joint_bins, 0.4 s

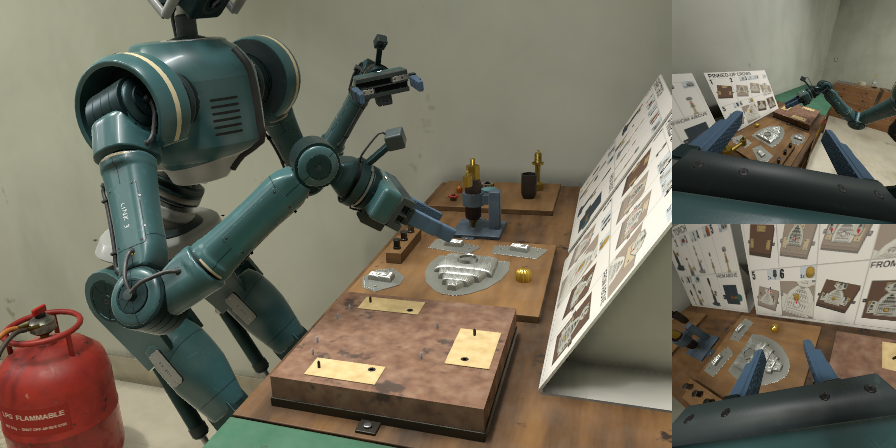R joints 23 32 -13 119 -133 71 5, 530 -170 139, 69 48 -54, 51 -85 -10, 52. L joints -2 31 39 137 -69 76 -37, 338 229 278, 49 -87 -7, -87 -48 -12, 110. Torso joints 318. Base. Camera 757 -1074 448, -38 87 -31, 93 37 -7

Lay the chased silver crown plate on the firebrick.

164 85 61 111 49 183 197 121 128 128 128 128 128 128 128 255 128 128 128 128
